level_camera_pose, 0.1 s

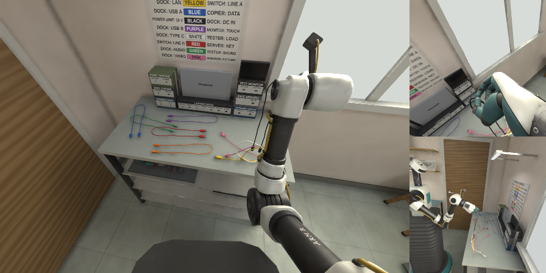R 241 269 487, -44 54 72, 86 0 52, 0, tips 17 40 107, 19 51 109, 7 45 63, -10 43 56, -22 42 51. Base. Head 1 46. Camera 1499, 0 73 68, 100 0 0
R560567372456554572586500552000t500500500i500500500m500500500r500500500l500500500 B500500500 E500500

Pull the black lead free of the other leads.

R561567372t503521485i505480483m500499501l501500500 B500504498
